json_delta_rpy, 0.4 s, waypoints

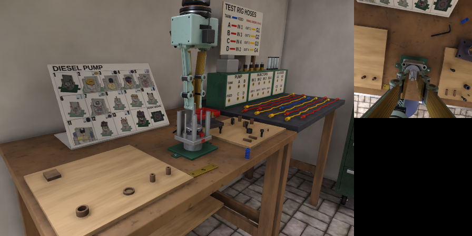R 611 -67 153, 0 0 -100, 3 -100 0, 22. Camera 141 435 283, 71 -65 -26, -68 -74 1

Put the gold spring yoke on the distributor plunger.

{"arm": {"position": {"x": -1.9, "y": 2.2, "z": 33.2}, "rotation": {"roll": 0.2, "pitch": -0.2, "yaw": 0.2}, "grip": 0.21}}
